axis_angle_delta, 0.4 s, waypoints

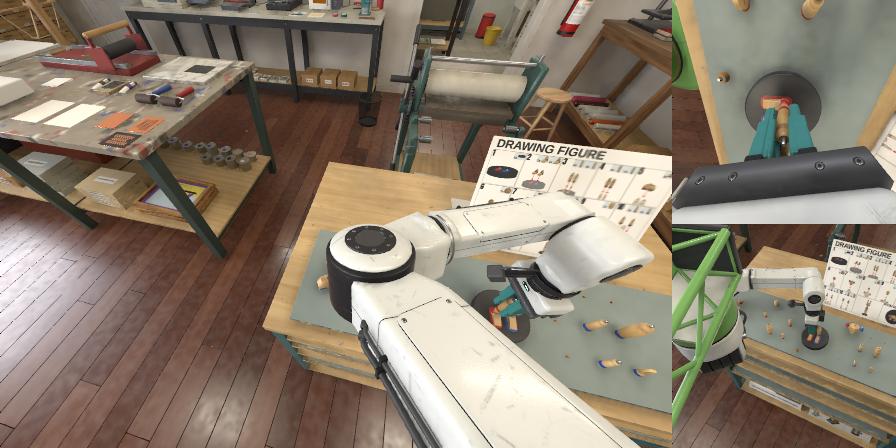R 682 -175 919, 0 -1 -100, 100 2 0, 17. Base. Camera 518 194 1421, 62 -1 -79, -1 -100 0

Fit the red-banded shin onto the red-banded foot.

position: -0.1 0.0 0.2; gripper: 4.2
base: 0.0 0.0 0.0
